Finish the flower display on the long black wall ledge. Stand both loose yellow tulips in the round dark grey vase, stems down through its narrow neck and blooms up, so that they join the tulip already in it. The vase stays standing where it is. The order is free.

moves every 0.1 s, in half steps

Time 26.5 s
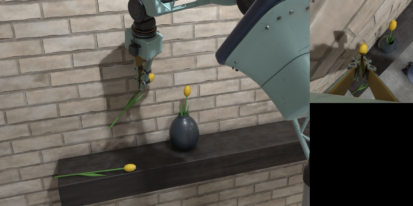C521 R481599576491591540573533440004e564512453

R543434527524484475500
R545438528524484475500
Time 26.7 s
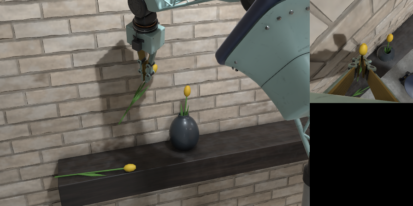C521 R486592579496588547580531448004e566510450

R549442529524484475500
R553444529524484475500
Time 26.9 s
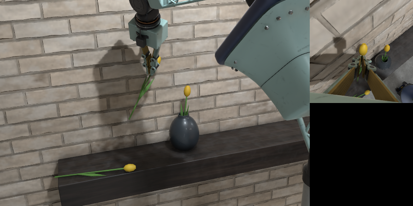C521 R492586582500584554585528456004e568509448

R558446526524484475500
R564450524524484475500
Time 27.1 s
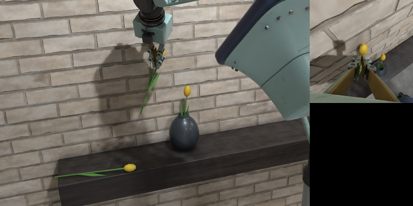C521 R498580585504579561590524464004e571507444

R571454521524484475500
R575458517524486477500
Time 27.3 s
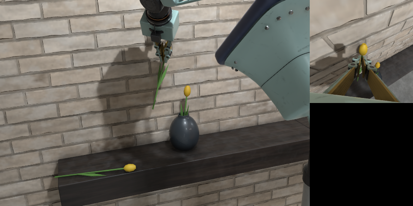C521 R506576587506573568594519472004e575504440

R573468510521486478500
R567478504518488481500
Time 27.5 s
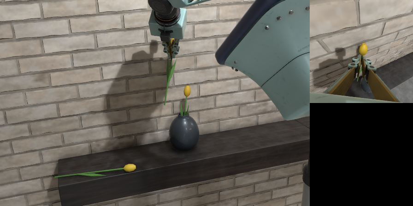C521 R514572588507567574597513478004e580502436

R552486498511494487500
R533492497507498492500
